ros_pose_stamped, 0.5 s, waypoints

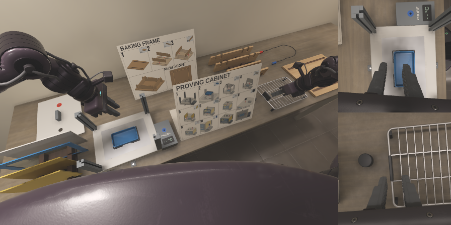R 516 -628 96, 33 9 -94, 27 -96 0, 24. L 409 167 236, 6 -33 -94, -99 -14 -1, 25. Base. Head -6 60. Camera 122 -9 687, 49 -5 -87, -10 -100 0
right_pose: {position: {x: 0.5157, y: -0.6276, z: 0.0961}, orientation: {x: -0.976, y: -0.133, z: -0.171, w: 0.023}}
right_gripper: {position: 0.0237}
left_pose: {position: {x: 0.4086, y: 0.1670, z: 0.2363}, orientation: {x: 0.742, y: -0.648, z: 0.133, w: 0.106}}
left_gripper: {position: 0.0247}
base: {forward: 0.0000, left: 0.0000, turn_left: 0.000}
head: {pan: -0.100, tilt: 1.050}

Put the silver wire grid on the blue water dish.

right_pose: {position: {x: 0.5340, y: -0.6150, z: 0.0466}, orientation: {x: -0.976, y: -0.133, z: -0.171, w: 0.023}}
left_pose: {position: {x: 0.4102, y: 0.1685, z: 0.2353}, orientation: {x: 0.742, y: -0.648, z: 0.133, w: 0.107}}
base: {forward: -0.0001, left: -0.0001, turn_left: 0.000}
